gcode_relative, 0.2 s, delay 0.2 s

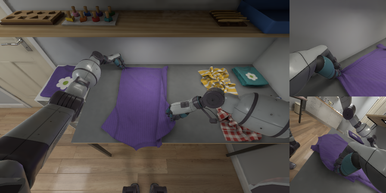R 445 -167 864, 1 12 -99, 13 98 12, 0, tips 20 48 154, 30 63 155, 6 64 154. L 960 187 827, 7 -49 -87, -92 30 -24, 0, tips 19 -48 154, 31 -61 154, 6 -63 156. Base. Head 0 54. Camera 155 0 1488, 58 0 -81, 0 -100 0

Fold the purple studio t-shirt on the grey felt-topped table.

T1 G91 G1 X-2.6 Y-19.3 Z0.7
T2 G91 G1 X0.0 Y0.0 Z0.0 A0.0 B0.0 C0.0 S0.1
